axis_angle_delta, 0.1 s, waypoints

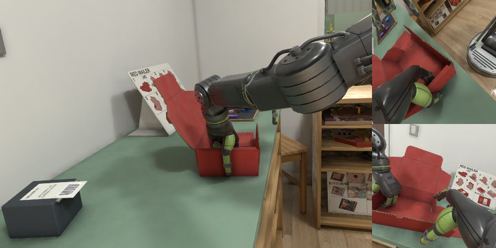R 463 -166 893, 33 37 -87, 94 -5 33, 96, tips 15 -12 123, 24 106 124, 7 106 125, -10 40 66, -22 39 60. L 513 46 798, 2 30 -96, 7 95 30, 10, tips 21 -32 124, 24 -57 123, 6 -55 122, -10 -43 56, -22 -42 51. Base. Camera 327 803 1132, 35 -90 -25, -94 -34 -10

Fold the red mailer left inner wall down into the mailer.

right position: 0.0 0.0 0.0; rotation: -0.87 -0.32 0.36 0.6; gripper: 9.6; thumb: 0.0 0.0 0.0; index: 0.0 0.0 0.0; middle: 0.0 0.1 0.0; ring: 0.0 0.0 0.1; little: 0.0 0.0 0.0
left position: -0.1 0.1 -0.2; rotation: 0.50 0.45 -0.74 0.5; gripper: 2.8; thumb: -0.4 0.8 0.0; index: 0.1 -1.3 0.2; middle: 0.0 -1.1 0.2; ring: 0.0 0.0 0.4; little: 0.0 0.1 0.3
base: 0.0 0.0 0.0
